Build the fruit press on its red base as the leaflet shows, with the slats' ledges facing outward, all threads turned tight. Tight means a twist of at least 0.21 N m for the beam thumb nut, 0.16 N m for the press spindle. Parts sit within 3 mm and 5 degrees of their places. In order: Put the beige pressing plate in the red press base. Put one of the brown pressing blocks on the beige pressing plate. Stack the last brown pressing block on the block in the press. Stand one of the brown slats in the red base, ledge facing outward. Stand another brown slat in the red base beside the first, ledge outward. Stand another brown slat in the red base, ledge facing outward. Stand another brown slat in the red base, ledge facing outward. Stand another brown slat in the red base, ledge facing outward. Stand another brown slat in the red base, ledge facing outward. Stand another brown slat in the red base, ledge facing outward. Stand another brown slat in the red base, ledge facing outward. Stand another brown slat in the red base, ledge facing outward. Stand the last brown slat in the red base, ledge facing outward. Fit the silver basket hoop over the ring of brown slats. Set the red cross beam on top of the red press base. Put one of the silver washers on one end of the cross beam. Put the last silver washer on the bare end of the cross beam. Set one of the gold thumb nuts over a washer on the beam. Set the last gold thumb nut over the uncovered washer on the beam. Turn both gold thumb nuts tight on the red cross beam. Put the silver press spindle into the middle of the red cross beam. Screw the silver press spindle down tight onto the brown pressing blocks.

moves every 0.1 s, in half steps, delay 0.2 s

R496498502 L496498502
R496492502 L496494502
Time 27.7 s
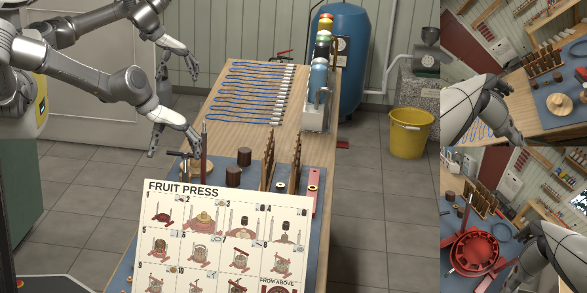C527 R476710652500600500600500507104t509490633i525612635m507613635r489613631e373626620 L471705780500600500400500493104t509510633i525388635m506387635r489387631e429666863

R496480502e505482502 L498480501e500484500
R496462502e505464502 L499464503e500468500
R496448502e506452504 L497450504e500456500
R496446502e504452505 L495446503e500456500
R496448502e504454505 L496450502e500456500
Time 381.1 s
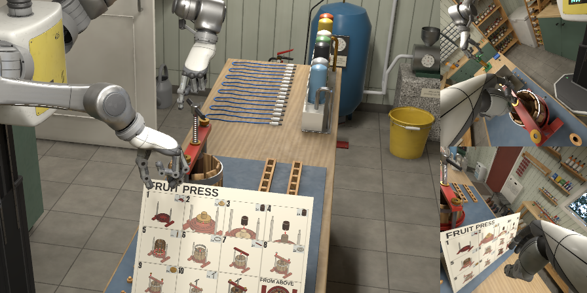C527 R474688573500600500597500525033t514526635i526575635m507575635r489544571e365620544 L489684691506598516534483593000t527415602i531382631m506456570r490460563e470601783

L505498515
L516500528
L530500537
L546500536e504516509
L565500518i500501501e516518487
L574500494e528524464
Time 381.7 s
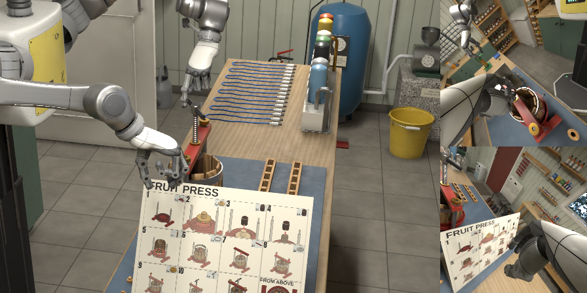C527 R474688573500600500597500525033t514526635i526575635m507575635r489544571e365620544 L494684696506599516534483593000t527415602i532381630m506456570r490460563e470604787

L568502460i499501501e535524440
L550502431e536518422
L512500416e529508421
L474498418i499499500e516496434
L436498441e500480459
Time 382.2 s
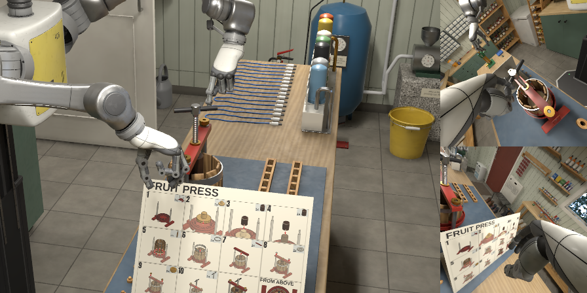C527 R474688574500600500597500525033t514526635i526575635m507575635r489544571e365620544 L510685687505599516534483592000t527415602i531383632m506456570r490460563e477608772

L413500474i499498499e489474488
L411498515i500498499e482472522
L424500551e477478547
L456502578e476490566
L491502589i501499499e480508573
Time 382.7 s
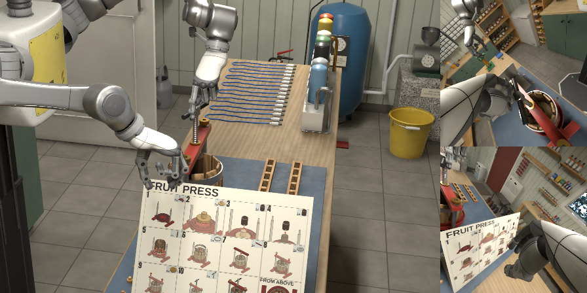C527 R473688573500600500597500525033t514526635i526575635m507575635r489544571e365620544 L493685679507598517534482592000t527415602i530381631m506456570r490460563e473601773

L530502582i502500500e489522559
L561502561
L580500523i501502501
L585500485i500503501
L565502449i499503501e537520430
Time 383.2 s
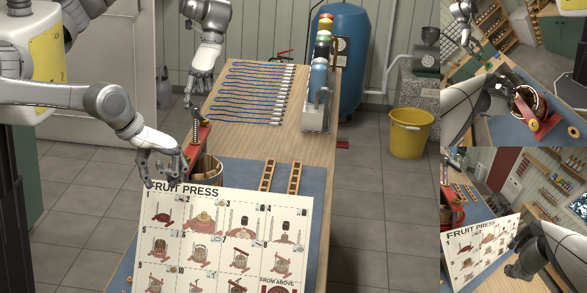C527 R474688574500600500597500525033t514526635i526575635m507575635r489544571e365620544 L498686697506599516534483593000t527415602i532379630m506456570r490460563e471606785

L536502424e533510416
L496498415e522498422
L456498423i499500500e509488439
L426498453i499499500
L410500489i499498499
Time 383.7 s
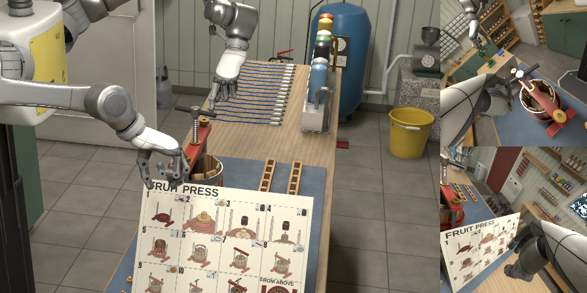C527 R474689573500600500597500525033t514526635i526575635m507575635r489544571e365620544 L508687681505598517534482592000t527415602i531383632m506456570r490460563e477607768

L416500531i500498499e480472532
L435500564e474478554
L470500585i501499499e475496570
L505502591e481514571
L545502575i501500500e495526550
